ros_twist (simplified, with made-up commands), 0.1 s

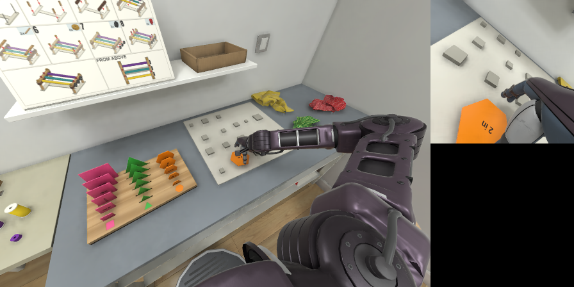R 430 -334 50, 2 -1 -100, 97 -24 2, 81, tips 13 -11 103, 20 88 105, 5 90 105, -8 34 55, -18 33 50. Base. Head -28 47. Camera 121 -41 554, 60 -32 -73, -47 -88 0

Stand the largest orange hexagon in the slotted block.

twist: {linear: {x: -0.009, y: 0.000, z: -0.057}, angular: {x: 0.00, y: 0.00, z: 0.00}}
gripper: {position: 0.081}
thumb: {thumb_x: 0.000, thumb_y: 0.000, thumb_z: 0.000}
index: {index_x: 0.000, index_y: 0.000, index_z: 0.000}
middle: {middle_x: 0.000, middle_y: 0.000, middle_z: 0.000}
ring: {ring_x: 0.000, ring_y: 0.000, ring_z: 0.000}
little: {little_x: 0.000, little_y: 0.000, little_z: 0.000}
cmd_vel: {linear: {x: 0.000, y: 0.000}, angular: {z: 0.00}}
head: {pan: 0.00, tilt: 0.00}
